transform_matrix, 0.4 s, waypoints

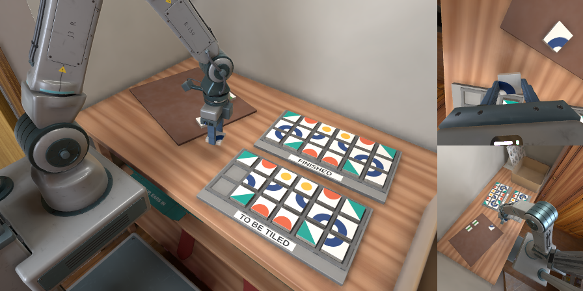R 431 -130 895, -1 0 -100, 95 32 -1, 47. Base. Camera -75 -561 1456, 57 47 -67, 64 -77 0
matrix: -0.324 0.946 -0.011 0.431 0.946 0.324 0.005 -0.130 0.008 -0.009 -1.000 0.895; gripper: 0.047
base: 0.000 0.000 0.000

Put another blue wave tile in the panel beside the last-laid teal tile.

matrix: -0.137 0.991 -0.008 0.401 0.991 0.137 0.003 -0.216 0.004 -0.007 -1.000 0.890; gripper: 0.037
